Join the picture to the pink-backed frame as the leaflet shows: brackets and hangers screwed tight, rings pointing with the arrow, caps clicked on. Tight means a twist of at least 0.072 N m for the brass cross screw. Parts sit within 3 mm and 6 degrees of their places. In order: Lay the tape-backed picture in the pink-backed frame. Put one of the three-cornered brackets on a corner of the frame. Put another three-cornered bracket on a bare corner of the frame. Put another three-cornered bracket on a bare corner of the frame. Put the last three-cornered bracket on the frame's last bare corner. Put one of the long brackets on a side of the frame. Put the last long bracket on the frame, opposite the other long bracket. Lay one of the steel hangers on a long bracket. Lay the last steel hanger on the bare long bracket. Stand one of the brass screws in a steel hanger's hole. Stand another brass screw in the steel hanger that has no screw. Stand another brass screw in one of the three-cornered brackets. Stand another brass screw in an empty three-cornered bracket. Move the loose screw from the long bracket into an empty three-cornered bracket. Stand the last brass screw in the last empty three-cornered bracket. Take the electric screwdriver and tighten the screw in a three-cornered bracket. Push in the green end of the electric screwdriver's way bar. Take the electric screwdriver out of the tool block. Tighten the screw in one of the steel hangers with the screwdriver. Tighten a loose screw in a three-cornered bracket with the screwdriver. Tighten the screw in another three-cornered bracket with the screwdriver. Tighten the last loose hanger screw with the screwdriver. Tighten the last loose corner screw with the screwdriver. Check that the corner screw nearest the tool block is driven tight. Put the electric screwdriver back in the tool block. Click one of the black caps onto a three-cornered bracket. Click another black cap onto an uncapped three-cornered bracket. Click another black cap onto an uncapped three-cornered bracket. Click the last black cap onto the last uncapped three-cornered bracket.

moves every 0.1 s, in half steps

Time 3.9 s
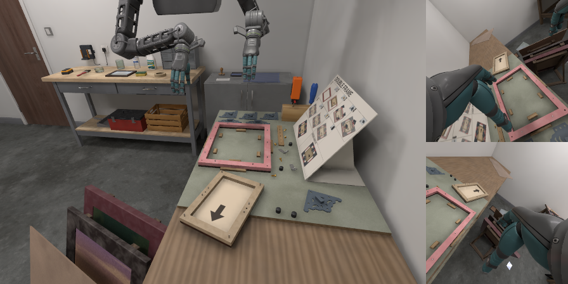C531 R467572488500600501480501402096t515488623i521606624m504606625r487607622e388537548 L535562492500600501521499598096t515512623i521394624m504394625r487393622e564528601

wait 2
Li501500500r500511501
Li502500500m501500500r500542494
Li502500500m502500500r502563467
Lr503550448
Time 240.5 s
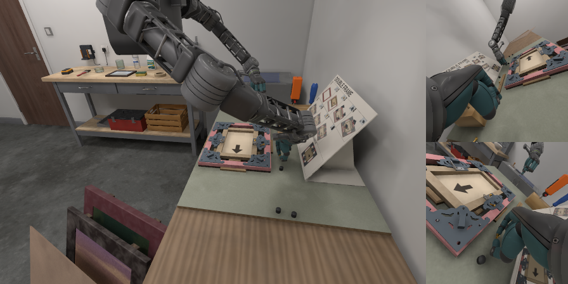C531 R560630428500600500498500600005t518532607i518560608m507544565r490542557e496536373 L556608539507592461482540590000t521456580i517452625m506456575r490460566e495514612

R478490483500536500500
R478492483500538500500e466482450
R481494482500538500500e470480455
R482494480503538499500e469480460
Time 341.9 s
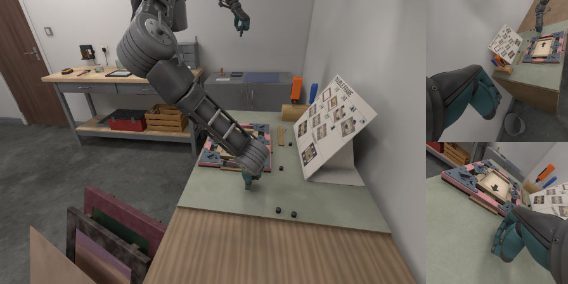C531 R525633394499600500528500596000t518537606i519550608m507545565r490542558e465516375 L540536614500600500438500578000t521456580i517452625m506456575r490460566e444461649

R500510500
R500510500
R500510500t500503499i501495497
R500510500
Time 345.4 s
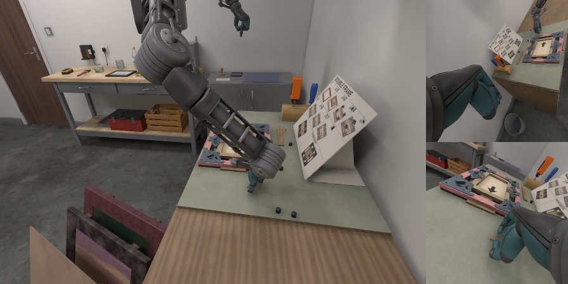C531 R527633393479598506528500596009t518529606i518564608m507544574r490540566e474522379 L540536614500600500438500578000t521456580i517452625m506456575r490460566e444461649

R513502495509502530500
R512500496506502526500
R508500498505500521500
R506500499
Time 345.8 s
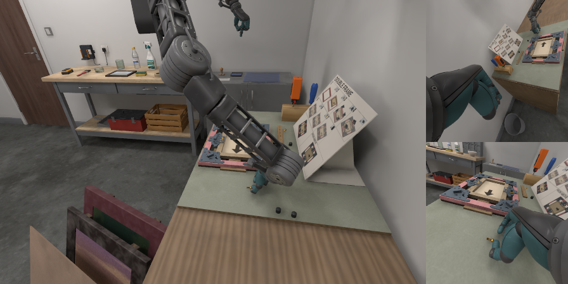C531 R529633393462592511529500596009t518529606i518564608m507544574r490540566e484529385 L540536614500600500438500578000t521456580i517452625m506456575r490460566e444461649

hold
hold
hold
hold
hold
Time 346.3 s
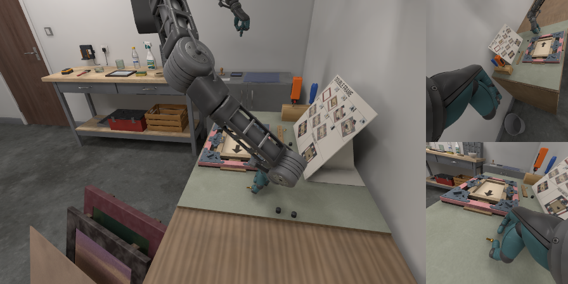C531 R529633393461591511529500596009t518529606i518564608m507544574r490540566e485529386 L540536614500600500438500578000t521456580i517452625m506456575r490460566e444461649

R496502499500502500500
R494502498500504500500
R489502498500508500500
R491502499500508500500
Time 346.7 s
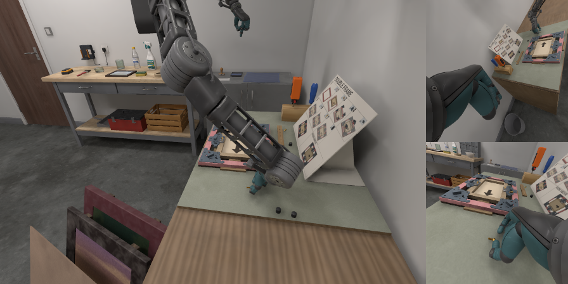C531 R527633392461591513533501595009t518529606i518564608m507544574r490540566e483529385 L540536614500600500438500578000t521456580i517452625m506456575r490460566e444461649

R489504498500508500500
R492504497500506500500
R494506498500506500500
R496508499
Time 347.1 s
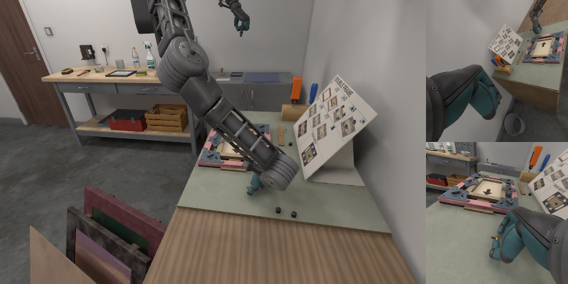C531 R526634392462591515537501593009t518529606i518564608m507544574r490540566e481529385 L540536614500600500438500578000t521456580i517452625m506456575r490460566e444461649

R497508501
R500508500
R500508500
R500510500
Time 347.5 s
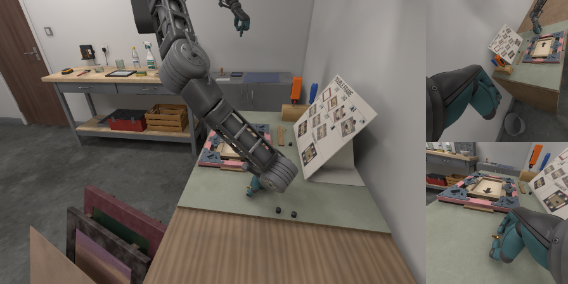C531 R525636392462591515537500593009t518529606i518564608m507544574r490540566e482530386 L540536614500600500438500578000t521456580i517452625m506456575r490460566e444461649

R500508500
R500500500
hold
Rt499500500
hold
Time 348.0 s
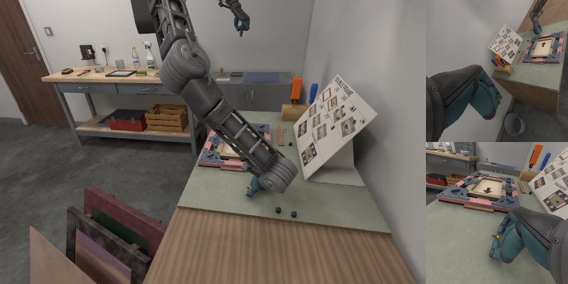C531 R526636392462591515537501593009t518529606i518564608m507544574r490540566e482530386 L540536614500600500438500578000t521456580i517452625m506456575r490460566e444461649

hold
hold
Rt500505500i501495500
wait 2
R497502501i500495500
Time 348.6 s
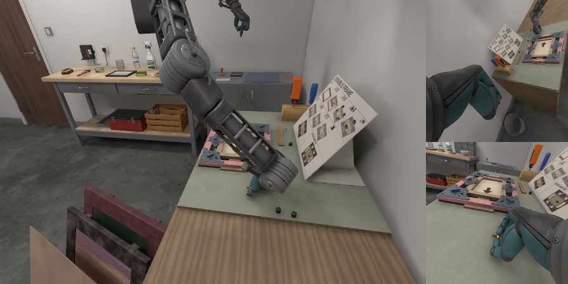C531 R525636392462591515537501593003t518534606i519559608m507544574r490540566e482530386 L540536614500600500438500578000t521456580i517452625m506456575r490460566e444461649

R499504502i500495500
Rt500502500i500495500
Rt500503500i501495500
Rt500504500i501495500
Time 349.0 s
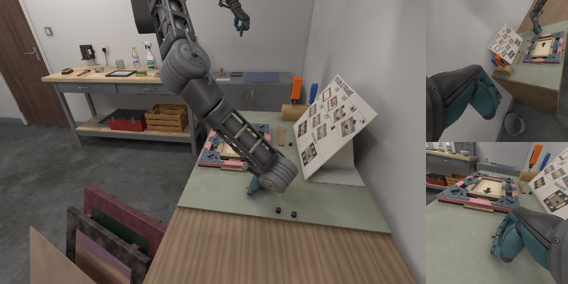C531 R526636392462591515537500593000t518535606i519555608m507544574r490540566e482530386 L540536614500600500438500578000t521456580i517452625m506456575r490460566e444461649

R498502499t500500499i500499499
Rt500502498i500498498m500500498r500500498
Rt500503498m500500497r500500497
Rt500504499i501497499m500500497
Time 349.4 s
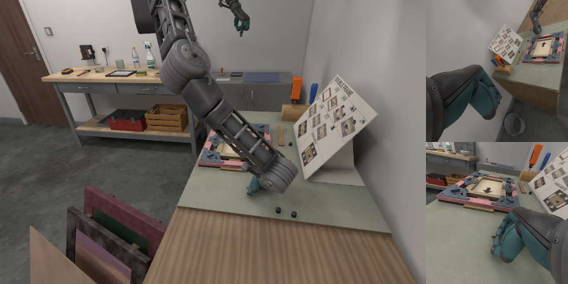C531 R526636392462591515537501593000t518535606i519555607m507544572r490541564e482530386 L540536614500600500438500578000t521456580i517452625m506456575r490460566e444461649

Rm500500497r500500497
R497502501m500500497r500500497
Rm500500497
Ri500496498m500500497r500500497
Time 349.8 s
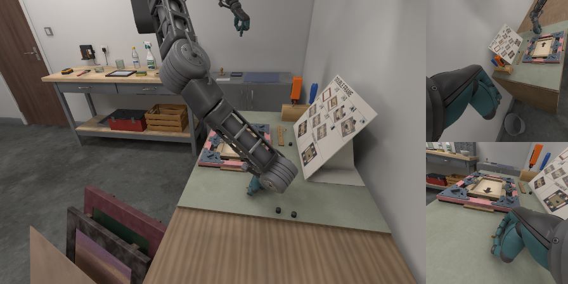C531 R526636392462591515537501593000t518536606i519555607m507544568r490541560e482530386 L540536614500600500438500578000t521456580i517452625m506456575r490460566e444461649

hold
Rm500500497r500501498
hold
hold
hold
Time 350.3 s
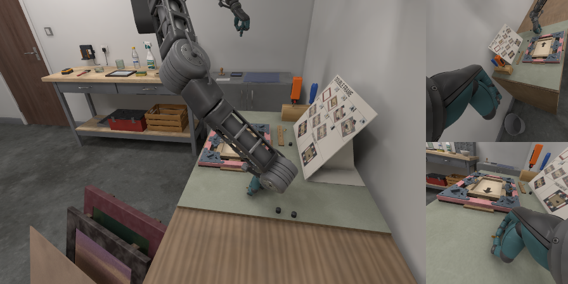C531 R526636392462591515537501593000t518536606i519555607m507544564r490541558e482530386 L540536614500600500438500578000t521456580i517452625m506456575r490460566e444461649

Re493514510
Rm500501500r500501499e487522515
R497502501e486524517
Re489524517
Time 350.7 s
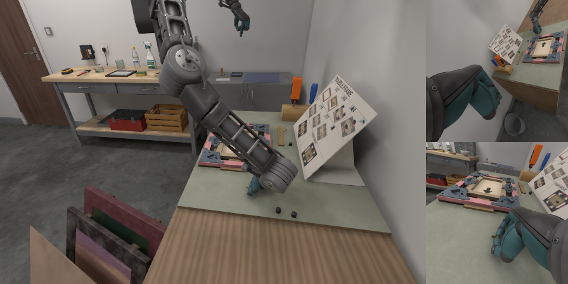C531 R526636392462591515537500593000t518536606i519555607m507545564r490542557e480533388 L540536614500600500438500578000t521456580i517452625m506456575r490460566e444460649

Re489524517
Re489524519
Re493524522
Re494524523
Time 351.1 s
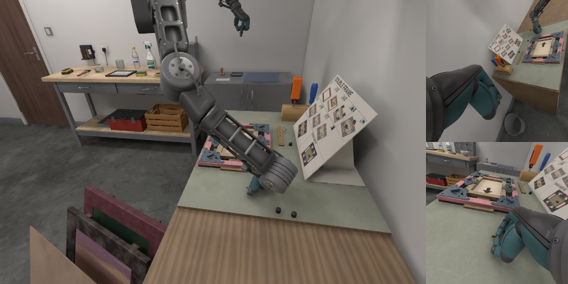C531 R526636392462591515537500593000t518536606i519555607m507545564r490542557e477538392 L540536614500600500438500578000t521456580i517452625m506456575r490460566e444460649

Re494522523
R498498499 L513504485
R498492499 L529510464498498499500
R498484499t501502499i501497499 L538520437497498498500
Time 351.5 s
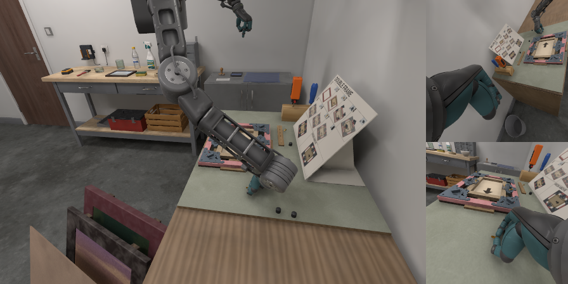C531 R525635392462591515537501593000t518536606i519555608m507545564r490542557e476540394 L544538609500600499437501578000t521456580i517452625m506456575r490460566e447463650

R500480500t500501499i500498499m500500501r500500501 L537528417495496497500
R502478501m500499502r500499502e483498493 L527536403495494494500
R501476498m500499502e485498494 L515540396495494494500
R500476500t500502500m500500502r500499502 L501542395495494494500
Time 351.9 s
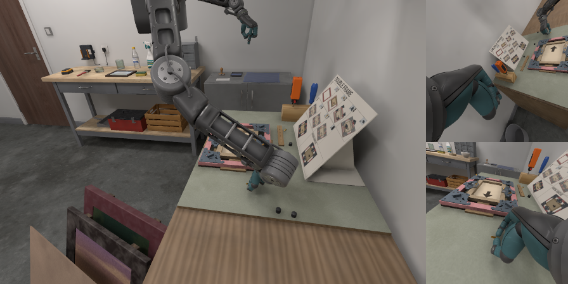C531 R525630392462591515537501593000t518535606i519555608m507544566r490542559e472539393 L549545589503600496434505575000t521456580i517452625m506456575r490460566e456474653

R500478500 L494542395493494493500
R500478500 L490544394493494493500
R500478500 L486546396493494493500
R500472500499500497500 L483546397495494494500
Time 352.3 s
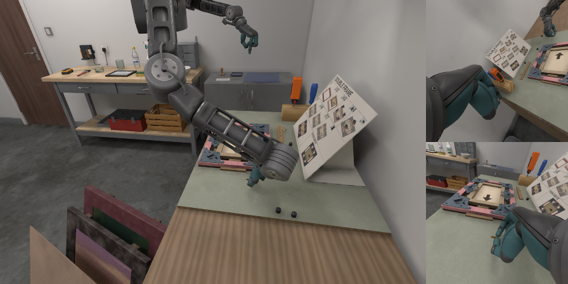C531 R526626392462591514537501593000t518536606i519555608m507544567r490541560e469538391 L547554567508599491432512572000t521456580i517452625m506456575r490460566e464488652

R501466503497502493500 L479546399495494494500
R501462506494502484500 L476548399493492493500
R504458508491504474500 L474548400493492493500
R507460512487504469500 L471548400495494494500
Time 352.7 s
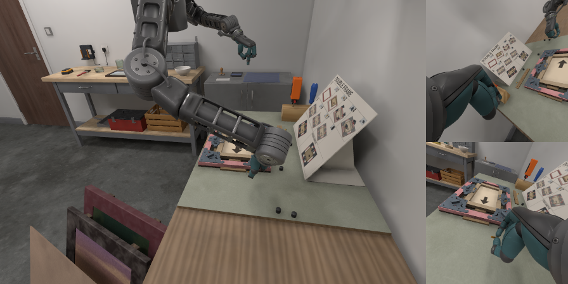C531 R527618393475596510538501592000t518536606i519555608m507544567r490541560e459534387 L542564546512598487429518568000t521456580i517452625m506456575r490460566e470508646

R508464517486504467500 L470548402495494494500
R511470522486506464500e429494512 L469550404496494492500
R515474525486506464500e433500520 L466550404496494492500
R518478527485506465500e441504523 L463552405496494492500
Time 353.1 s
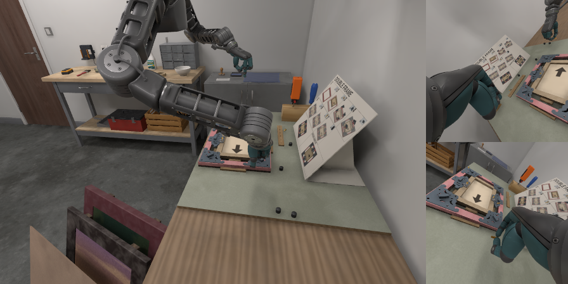C531 R530612397500600500542501591000t518535606i519555608m507544567r490541560e444531389 L535575526517597484427524564000t521456580i517452625m506456575r490460566e470531633

R521482526485504465500 L462552406493492493500
R520488528485504465500 L458552409493494493500
R520492531485504465500 L454554411496494492500e455564416
R522496532482504466500 L451554411496494492500e450554417
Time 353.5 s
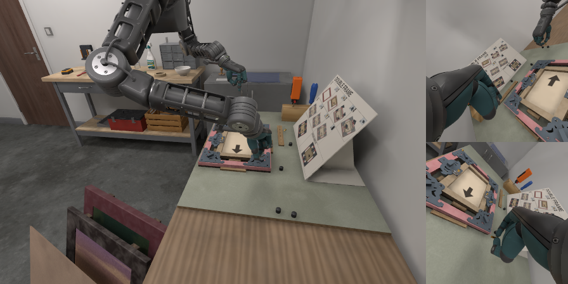C531 R536609403524596488545500589000t518535606i519555608m507544567r490541560e434533394 L526586507523595481425530559000t521456580i517452625m506456575r490460566e462547616

R524500533482506466500 L449556412496494492500e442546417
R522504532482506466500 L444558419496494492500e436536420
R522508532482504466500 L441560424496494492500e431526424
R523512530482504466500 L434560433494494491500e427514433
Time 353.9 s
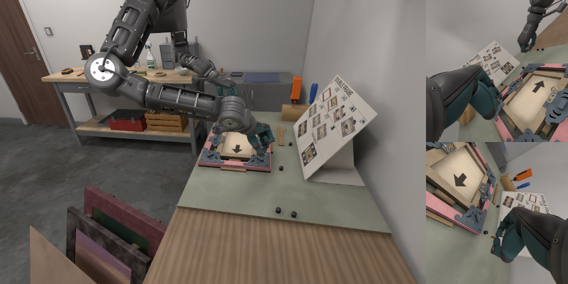C531 R542610409545586474548501588000t518536606i519555608m507544567r490541560e428537404 L515598490529593479424536554000t521456580i517452625m506456575r490460566e449555599

R522518532482504466500 L426562445495494494500
R519524530482504466500 L427556465496496495500
R516530526482504466500 L436546481498498496500
R514534519485504473500 L460530492
